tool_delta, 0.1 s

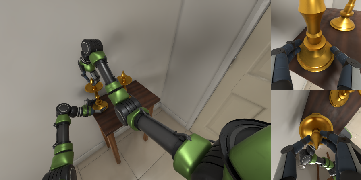R -267 435 555, 1 100 -1, 93 -1 -35, 21, tips 0 -20 144, 12 18 146, -12 18 146. L -268 649 548, 41 46 79, 85 11 -51, 80, tips 0 49 145, 12 -46 147, -12 -49 146. Base. Camera 1478, 0 67 74, 100 0 0

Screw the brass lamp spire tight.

R500500498501500522485t500525490i500481492m500481494 L495501501500499500498t500499501i500500500m500503500 B500500500
